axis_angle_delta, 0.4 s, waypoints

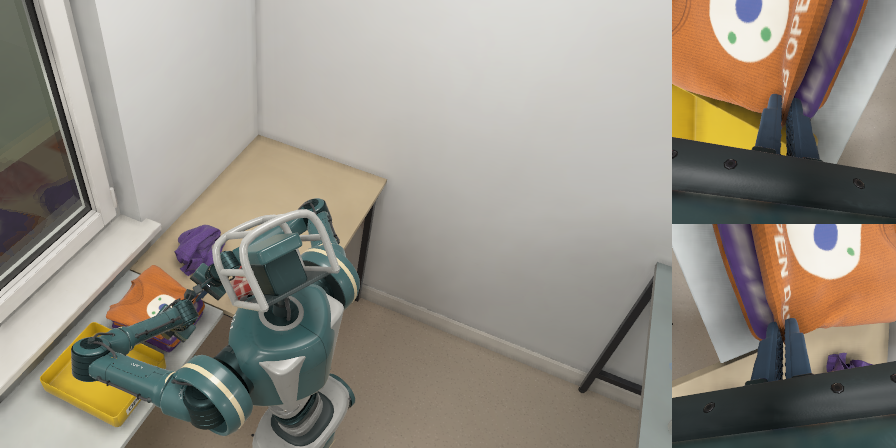R 474 -137 95, 46 24 -86, 85 18 50, 5. L 452 13 93, 50 -2 -86, -85 -18 -49, 7. Base. Camera -493 667 1649, 37 -61 -70, -81 -58 7

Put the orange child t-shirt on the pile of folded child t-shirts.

right position: -1.0 -0.3 -0.8; rotation: 0.09 -0.18 0.98 0.1; gripper: 0.0
left position: -1.0 -0.3 -0.8; gripper: 0.7
base: 0.0 0.0 0.0
